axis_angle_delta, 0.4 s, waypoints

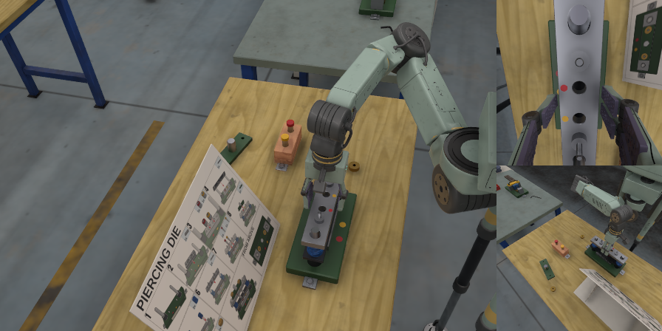R 517 55 136, 1 2 -100, 100 -1 1, 62. Base. Camera 392 777 1048, 27 -63 -73, -95 -30 -8

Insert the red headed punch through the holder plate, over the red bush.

position: 1.0 -1.9 4.9; rotation: 0.03 0.08 -1.00 0.5
base: 0.0 0.0 0.0
